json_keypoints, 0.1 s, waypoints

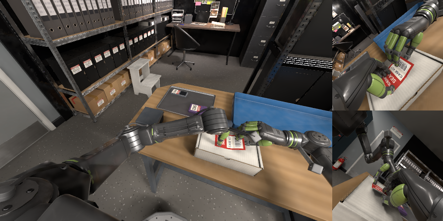R 480 -157 107, -3 74 -67, -7 67 74, 25, tips 14 25 124, 21 65 125, 4 65 125, -12 66 121, -27 68 109. L 471 -89 90, 0 -14 -99, -96 27 -4, 35, tips 15 -22 124, 21 -71 126, 4 -72 125, -12 -72 121, -27 -75 109. Base. Head 20 43. Camera 99 26 547, 69 25 -68, 34 -94 0
{"right": {"points": [483.1, -245.9, 187.8, 481.2, -171.8, 90.7, 478.0, -141.8, 124.2], "thumb": [14.4, 25.2, 124.3], "index": [21.2, 65.1, 125.1], "middle": [4.4, 65.3, 125.0], "ring": [-12.4, 65.5, 121.5], "little": [-27.4, 68.0, 109.1]}, "left": {"points": [471.3, -72.8, 208.8, 445.2, -82.0, 88.9, 497.6, -96.7, 91.0], "thumb": [15.1, -22.0, 124.4], "index": [21.5, -71.4, 125.5], "middle": [3.6, -71.6, 125.3], "ring": [-12.4, -72.3, 121.5], "little": [-27.1, -74.8, 109.1]}, "base": [0.0, 0.0, 0.000], "head": [0.351, 0.751]}

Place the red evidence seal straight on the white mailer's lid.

{"right": {"points": [485.4, -266.4, 192.8, 483.3, -192.0, 96.1, 480.2, -162.7, 128.8], "thumb": [15.1, 26.4, 124.3], "index": [21.3, 65.0, 125.1], "ring": [-12.4, 65.6, 121.5], "little": [-27.3, 68.1, 109.1]}, "left": {"points": [471.7, -72.5, 204.4, 444.5, -81.3, 84.5, 498.4, -96.1, 86.4], "thumb": [15.3, -22.0, 124.7], "index": [20.5, -71.4, 125.6], "middle": [3.0, -75.5, 127.3], "ring": [-12.4, -72.0, 121.5], "little": [-27.0, -75.5, 109.5]}, "base": [-0.1, -0.2, 0.001], "head": [0.337, 0.750]}
